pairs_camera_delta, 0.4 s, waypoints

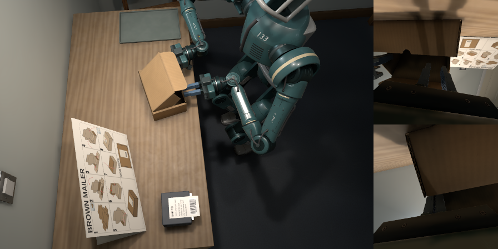R -125 -283 1360, -93 35 -8, 35 86 -37, 2. L -4 -146 1293, -98 22 3, 16 80 -57, 25. Base. Camera 2083, 0 -41 -91

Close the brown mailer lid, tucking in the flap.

R: position x=+0 y=+0 z=+0 rotation rx=-0.2 ry=+0.1 rz=+0.0 grip=-2 | L: position x=-6 y=-29 z=+24 rotation rx=-13.4 ry=+14.7 rz=+8.9 grip=+3 | base forward=+0 left=+0 turn_left=+0.0
